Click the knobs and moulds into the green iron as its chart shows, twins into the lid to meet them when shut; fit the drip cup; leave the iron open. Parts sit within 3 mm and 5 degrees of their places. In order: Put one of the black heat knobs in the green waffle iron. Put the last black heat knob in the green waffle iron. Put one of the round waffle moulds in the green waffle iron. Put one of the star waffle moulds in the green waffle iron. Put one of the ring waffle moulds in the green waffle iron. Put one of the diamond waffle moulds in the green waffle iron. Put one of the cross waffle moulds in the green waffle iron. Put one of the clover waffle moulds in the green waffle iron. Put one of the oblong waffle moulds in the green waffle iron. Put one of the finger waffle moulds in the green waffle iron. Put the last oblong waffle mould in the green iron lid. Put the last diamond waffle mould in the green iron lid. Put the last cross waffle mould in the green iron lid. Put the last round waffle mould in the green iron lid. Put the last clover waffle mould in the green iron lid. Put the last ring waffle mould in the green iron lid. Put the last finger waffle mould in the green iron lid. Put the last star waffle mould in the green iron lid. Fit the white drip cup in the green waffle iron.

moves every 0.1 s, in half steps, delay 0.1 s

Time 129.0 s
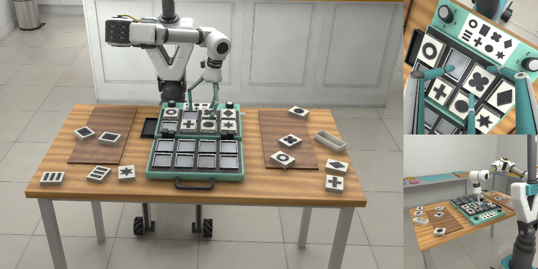C532 R502727658481598499598519495090t500448700i542527699m457528699e426639648

R504478502i502499500
R504480502t500503500i498497500m502498500
R507486502501500502500t500508500i493495500m507496500
R508492501502500503500t500512500i490493500m511494500
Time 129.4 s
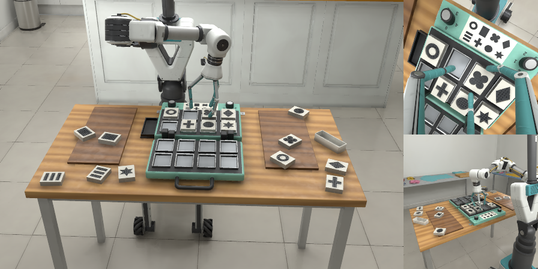C532 R502724658481598500598519495087t500450700i542525699m457525699e426638649

R507498500t500503500i496497500m504497500
R507504500t500508499i490494499m510494499
R503514500t500503500i498499500m502498500e502504499
R501522502t500506499i495497499m505497499
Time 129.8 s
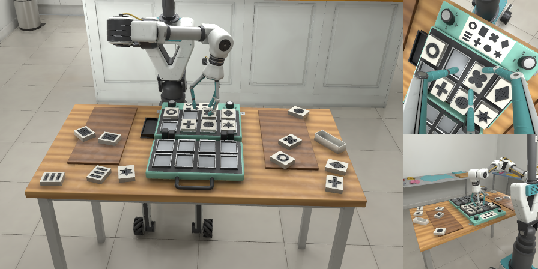C532 R503724658480598501598520496062t500461699i531518699m468519699e428638649

R502532503t500499501i503501501m498501501
R501538502t500499500
R498540501i503504502m499504502
R496534501t500498500i505508504m497508503
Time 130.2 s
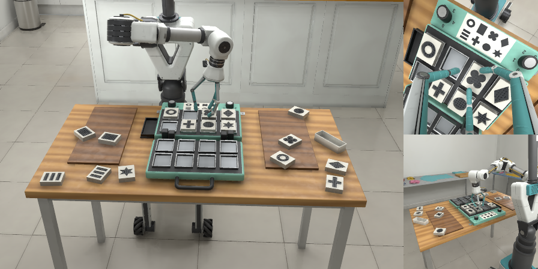C532 R504726657481598500598519495059t500462700i531513696m468513697e428639649

R494510502t500498500i506511504m496511503
R494488502t500498500i507512505m495512504
R497486502i508512505m494512504
R502488503i509510503m493510503
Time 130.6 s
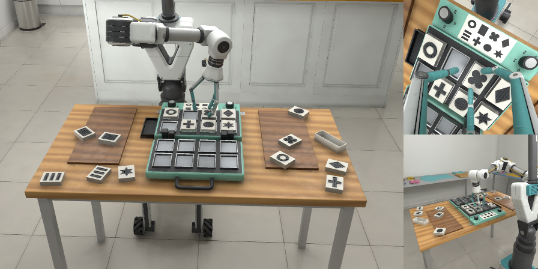C532 R503725657481598501598519495066t500459700i533520700m467521700e427639649

hold
Rm501496499
Ri498497499m503494498
Ri496494498m503494498
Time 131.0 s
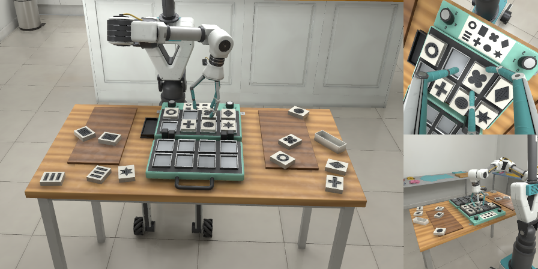C532 R504724657480598501598520496076t500459700i540527701m462524701e428639649

hold
Ri498497499
R501500502
Ri499499500
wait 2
R493484500
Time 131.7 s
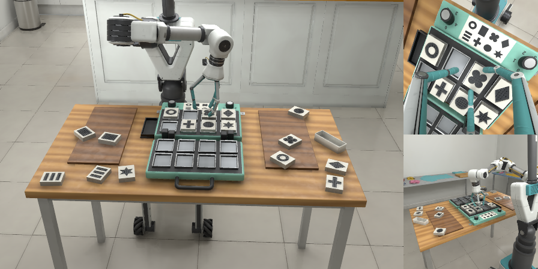C532 R503724657480598501598520496069t500459700i536521699m465520699e428638649

R479470496500502500500t500499500i501500500m499500500
R447464483499504498500e434480500
R414472473499506496500t500498500i501501500m499501500e396482499
R389480464498508494500t500499500
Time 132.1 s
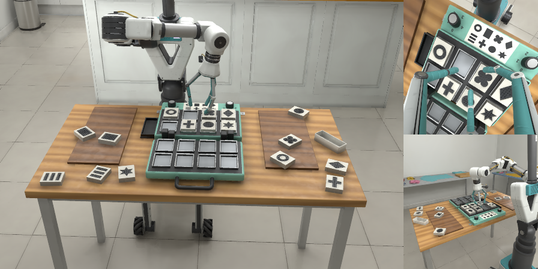C532 R498720656480598501598520494070t500458699i536520699m464520699e423636649

R377488461498510494500t500498500i501501500m498501500
R374492460498510494500t500499500
R374496460500510493500t500498500i502501500m498501500
R374498460500508493500t500499500e360520531
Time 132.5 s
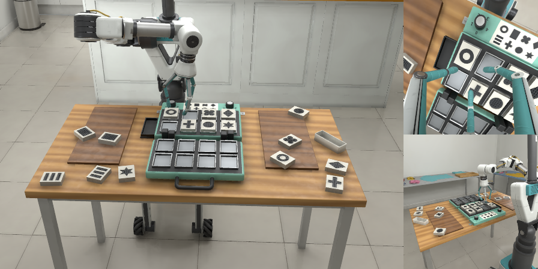C532 R476718648485599500598515488073t500457699i537521699m462521699e399636650

R376498459498508494500t500498500i502501500m499501500e363516542
R377498461498510494500t500499500
R377498461498510494500
R376498459498510494500
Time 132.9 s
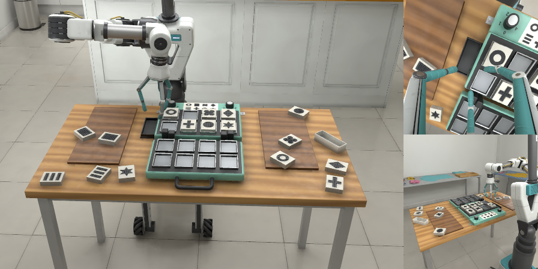C532 R453718641491600500598509482077t500455699i539522699m462522699e373639657

R376498459498510494500
R376500459498510494500e399534569
R376504459498510494500e408532573
R377510461498510494500
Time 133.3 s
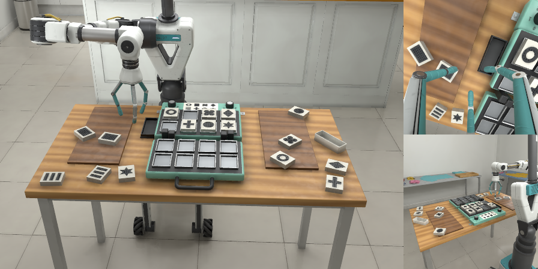C532 R430718633495600500597504476077t500455699i539522699m461522699e352645669

R384520463499508496500
R407534471499508496500
R436542479499506496500
R467538490
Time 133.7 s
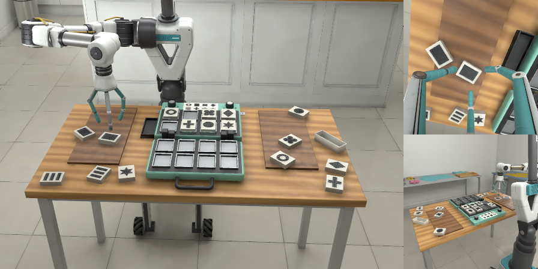C532 R411723626500600500596500471077t500455699i539522699m461522699e339652681

R490526497
R503514500
R504506502
hold
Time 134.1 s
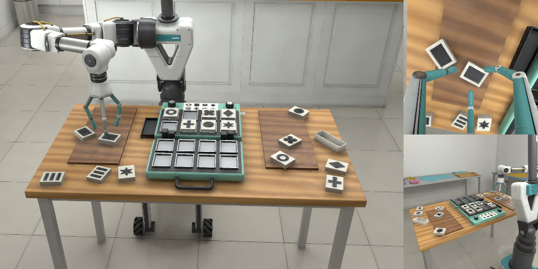C532 R408728625501600500595499470077t500455699i539522699m461522699e336656683

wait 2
R503498500
hold
R503508500
R503528500
R504544502501500502500t500502500i497498500m503498500
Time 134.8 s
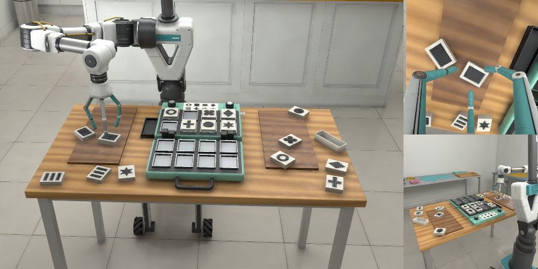C532 R408729625500600499595499470077t500455699i539522699m461522699e336656683

R503550500t500508499i490494499m510494499e499518496
R503538500t500503500i497498500m503498500
R501520502t500499500i502501500m498501500
Ri504503501m495503501
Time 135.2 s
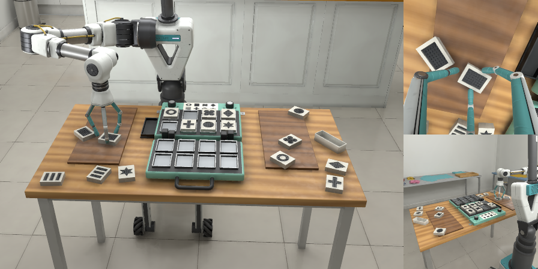C532 R408737625500600500596500470064t500461699i534519699m467518699e336659682

hold
Rt500506500i494497500m505497500
Rt500506500i495498500m505498500
R503498500i493496499m507496499
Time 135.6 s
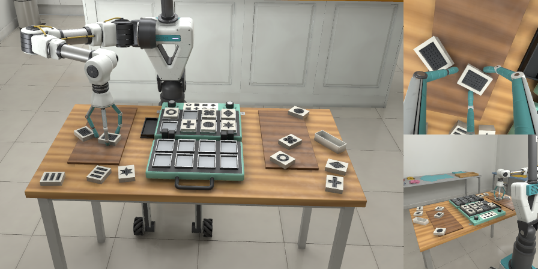C532 R408738625500600500596500470071t500459699i536521700m463521700e336660682

Rt500510498i486492497m514492497
Rt500515497i479488495m521488495
Rt500513497i479489495m521489495
Ri479491495m521491495
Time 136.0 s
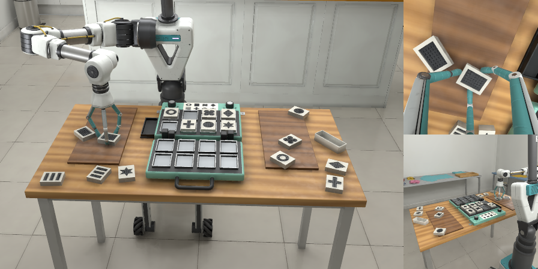C532 R408738625500600500596500470056t500469698i532516699m468516699e336660682

hold
Rm521492495
R502498503
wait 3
R502480503500502500500
R505460504500506500500
R516436508500516500500
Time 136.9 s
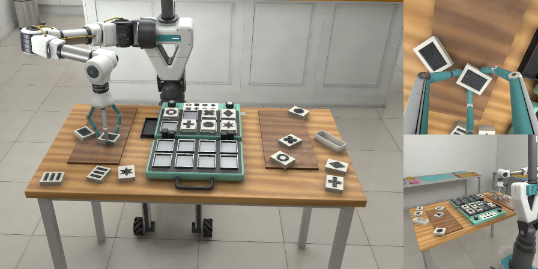C532 R408738625500600500595500470055t500469698i532516699m468516699e336660682

R532420516500528500500
R554420524500538500500i478492495e523454485
R574430534500542500500
R590448542500542500500
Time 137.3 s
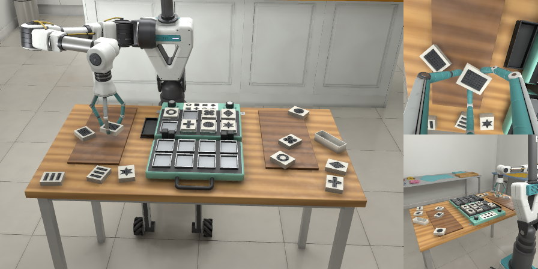C532 R413726627500600500590500456055t500469698i532516699m468516699e338654681

R598464546500544500500
R602478548500544500500
R605488548502544499500e556464457
R605494548502544499500m522493495
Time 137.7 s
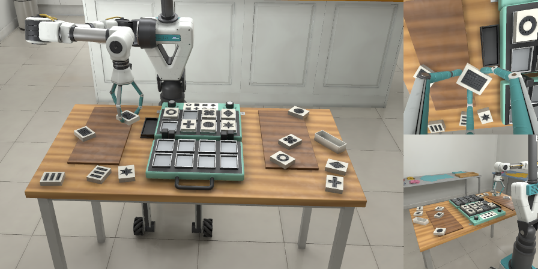C532 R429718635499600500575500434055t500470698i532516699m468516699e347646674

R605496548500544497500
R603498549499544498500
R605496548499544498500e576466462
R604496547500544500500e585464463
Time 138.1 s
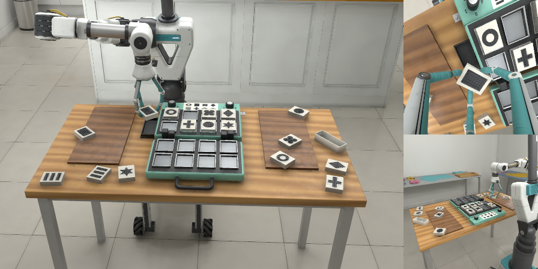C532 R448718643500600500554500416055t500470698i532516699m468516699e360639665

R605498548502544499500e589468465
R603500549502544499500t500508499i477493495e590472469
R603500549500544497500e592470475
R602504548499544498500e595470480
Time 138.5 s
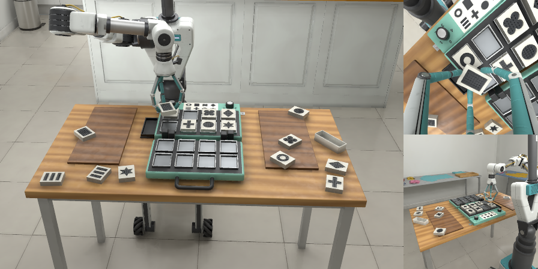C532 R467718651499600500529500404055t500470698i532516699m468516699e377632658

R600506545499542498500
R583514540499536498500
R562518528502528499500
R535518516502518499500
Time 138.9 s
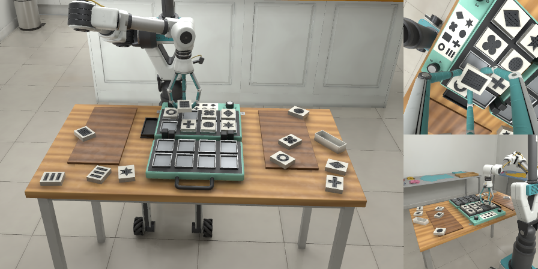C532 R484720659499600499503499400055t500470698i532517699m468516699e396627655

R514516509
R504512505499502498500
R501506502
R501502502
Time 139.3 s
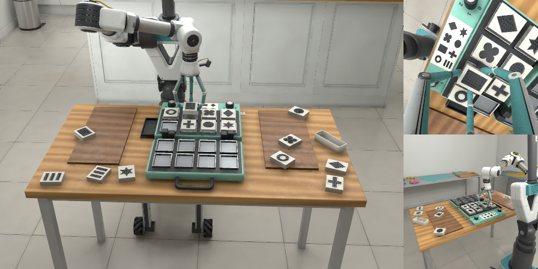C532 R488723661500600500495500400055t500470698i532517699m468516699e400628654

Rt500508498i477493494m523493494
R501500502
hold
hold
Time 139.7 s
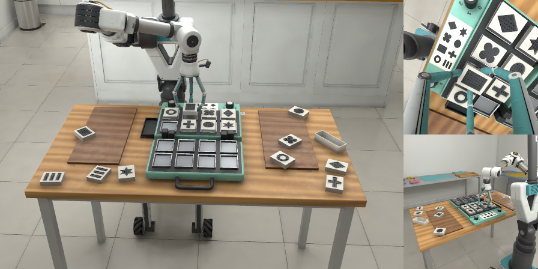C532 R488724661500600500495500400055t500470698i531517699m468516699e400628654

hold
R501508502
R500520500498498501500
R500526500
R501522502
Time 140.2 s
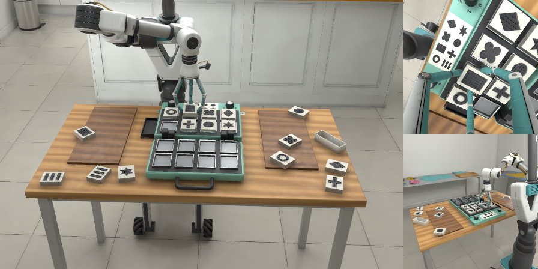C532 R488726661500600499496499400055t500470698i531517699m468516699e400629653

R502512503
R501508502t500505499i482494496m518495496
Rt500502500i494498499m506498499
R501500502t500499500i501500500m499500500
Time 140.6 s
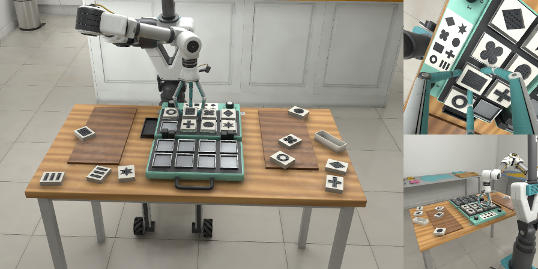C532 R488729661500600499496499400055t500470698i531517699m468516699e401630652

Rt500499500i501501500m499501500
Rt500498500i501501500m499501500
Rt500498500i502502501m499501500
Rt500493500i505504500m496503500
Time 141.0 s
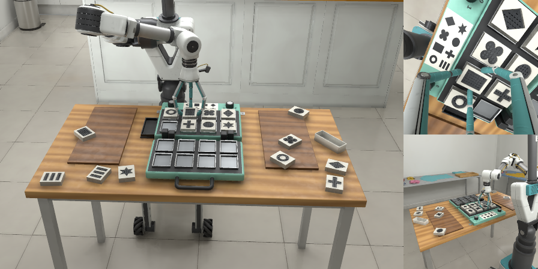C532 R488729661500600499496499400060t500468698i534517699m466517699e401630652

Rt500492501i504504500m496504500
Ri502502500m498503500
Rt500497501i499500500m501501500
R501496502
R501488502
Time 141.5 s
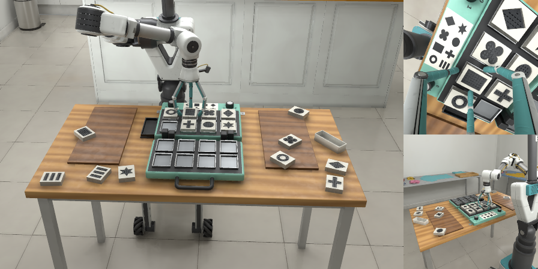C532 R488729661500600499496499400071t500459699i537521699m463521699e401630652

R501480502i499500500m501500500
R503474500
R502476496t500503500i498499500m502499500
R501482492t500508500i493496500m507496500
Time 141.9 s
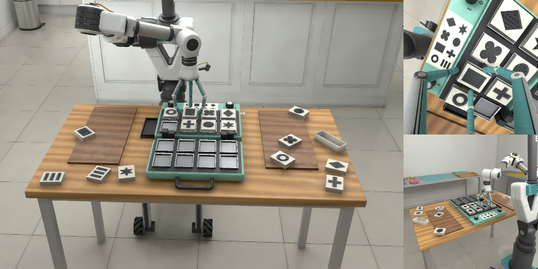C532 R488727661500600499496499400070t500459699i536521699m464521699e400629653

R500492487t500506500i495497500m505497500
R501498489502500499500t500505499i493496499m507496499e493502500
R502504493t500502500i499499500m501499500
R503512498t500504500i496498500m503498500
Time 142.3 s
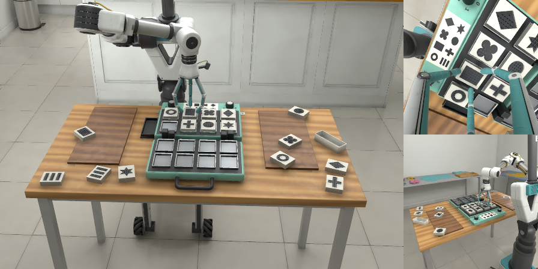C532 R488725659500600500496500400056t500466699i530517699m470517699e400629653

R503520500t500501500i498499500
R501528502t500508498i489494498m511494498
R501536502t500502501i499499501m503499501
R501538502t500506499i493496499m507497499
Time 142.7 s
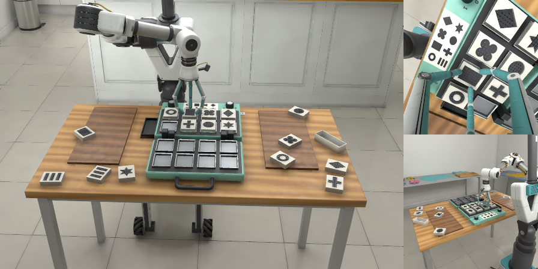C532 R488726658501600499496500400051t500468699i527515699m471516698e400630653

R500534500t500511498i488493497m513493497
R501514502t500512498i487493497m514492497
R501492502
R500486497t500508500i499499500m505497500
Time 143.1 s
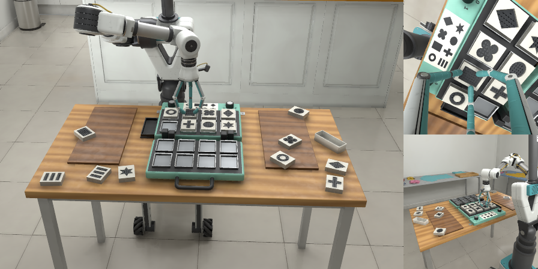C532 R488727659501600501496501400033t500471697i515509696m481511696e400631652

R500484500t500490503i516509504m486508504
Rt500488503i516509504
hold
Rm497502501
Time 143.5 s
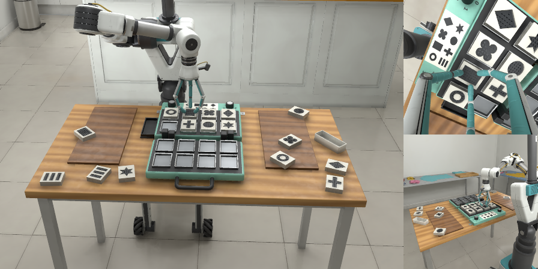C532 R488725658500600500496500400046t500469699i525515699m475514699e399630653

R501496502
R499484498
R491470489t500498500i502501500m498501500
R472464466500504500500
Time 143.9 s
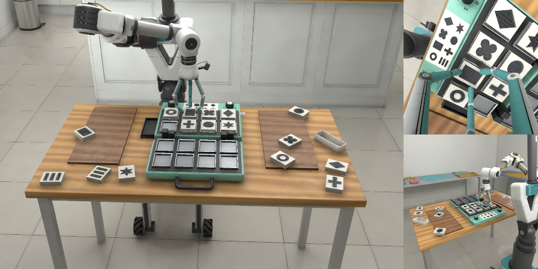C532 R488724658501600500496500400052t500468699i528516699m472516700e399629653

R449466443500506500500t500497500i502501500m498501500
R430476422500508500500t500497500i502501500m498501500e428508515
R422484414501508502500t500497500i503501500m498501500e427512516
R419492411500510503500t500497500i503502500m497502500
